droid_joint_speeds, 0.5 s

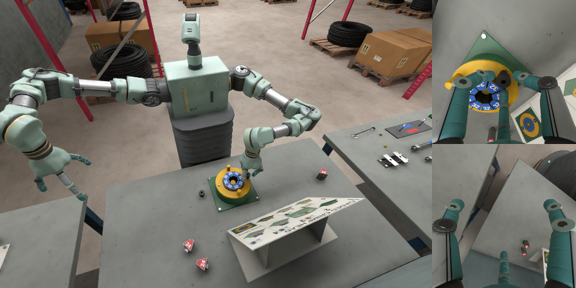R joints -14 112 21 95 -106 114 65, 385 -521 1153, 0 0 -100, 0 100 0, 142, tips 0 -82 147, 71 41 147, -71 41 147. L joints 80 35 -84 119 -136 115 116, 415 126 953, 0 0 -100, 33 94 0, 37, tips 0 26 147, 23 -13 147, -23 -13 146. Torso joints 405. Base. Camera 860 -167 1702, -65 21 -73, 30 95 0

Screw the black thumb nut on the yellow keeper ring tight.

[0.00, 0.00, 0.00, 0.00, 0.00, 0.00, 0.00, 0.00, 0.000, 0.000, 0.000, 0.000, 0.000, 0.000, 0.000, 0.000, 0.000, -0.14, -0.02, 0.18, 0.00, -0.18, 0.20, 0.88, 0.74, 0.000, 0.000, 0.000, 0.000, 0.000, 0.000, 0.000, 0.000, 0.000, 0.000, 0.000, 0.000, 0.000]
